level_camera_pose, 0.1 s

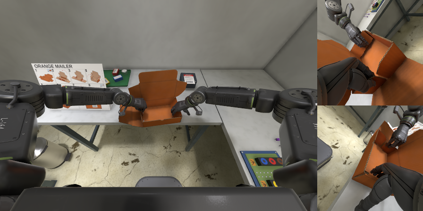R 140 557 373, 19 98 9, -97 18 14, 81, tips 13 -10 103, 17 90 104, 4 90 105, -10 90 102, -23 88 86. L -107 549 398, -3 97 23, -99 1 -15, 0, tips 12 -32 104, 20 -41 105, 5 -41 104, -8 -36 47, -18 -35 43. Base. Head 0 52. Camera 1449, 0 78 62, 100 0 0
R535639343519598509403518514081t500500500i500500500m500500500r500500500l500500500 L473637350497597523401501485000t500500500i500500500m500500500r500500500l500500500 B500500500 E500500

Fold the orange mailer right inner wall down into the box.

R535638350520597515402521496081m499500499r499498501 L473639350497597522401500485000t507462475i492521487m499518488r499500500
